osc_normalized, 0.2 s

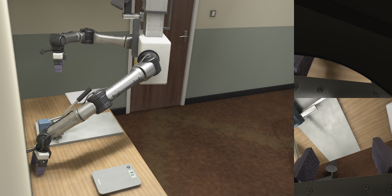R 573 3 1228, 0 0 -100, 0 -100 0, 94. L 644 510 870, 28 13 -95, 41 -91 0, 94. Base. Camera 324 1768 1877, -16 -89 -43, -99 15 7

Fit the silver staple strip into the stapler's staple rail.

[0.000, 0.000, 0.000, 0.000, 0.000, 0.000, -1.00, 0.000, 0.007, -0.007, 0.000, 0.000, 0.000, -1.00, 0.000, 0.000, 0.000]
